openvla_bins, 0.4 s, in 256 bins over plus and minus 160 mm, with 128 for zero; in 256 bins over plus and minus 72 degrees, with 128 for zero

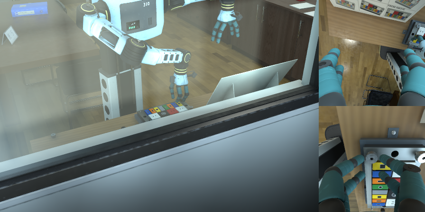R 95 -42 1842, -5 88 47, 44 44 -78, 26, tips 18 -21 131, 19 21 131, -19 21 131, -19 -21 131. L 321 -338 1799, 3 86 51, -81 31 -50, 112, tips 19 66 131, 19 -66 131, -19 -66 131, -19 66 131. Base. Camera 966, -3 -86 -51

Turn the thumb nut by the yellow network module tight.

138 130 122 126 54 84 60 128 128 128 128 128 128 128 128 128 128 128 128 128 128 128 128 128 128 255 128 128 128 128 128 128 128 128 128 128 128 128 128 128 128
